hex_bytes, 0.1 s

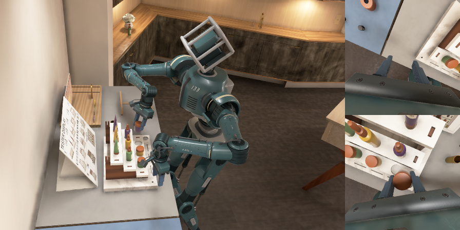R -78 1055 1363, -22 96 -18, -71 -3 71, 41. L 40 1039 978, 0 100 0, -41 0 91, 54. Base. Camera 1188, 6 58 82, 99 -10 0

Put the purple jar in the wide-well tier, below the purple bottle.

82E7AE80E7CA7FF8E0B78800800800800800800821800800800
